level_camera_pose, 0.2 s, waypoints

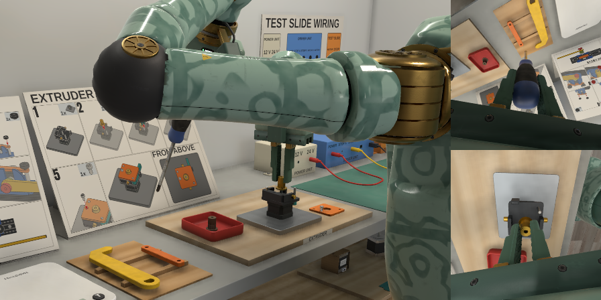R 129 340 1285, 1 100 -1, 87 -2 -49, 14. L -56 159 1002, -28 92 26, -95 -24 -19, 29. Base. Camera 450, 1 22 98, 100 -4 0
R532585571501600499587498451014 L486540500472592526405476481029 B500500500

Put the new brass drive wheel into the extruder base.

R532588571502600500587498451000 L486540500472593526405476481000 B500501500
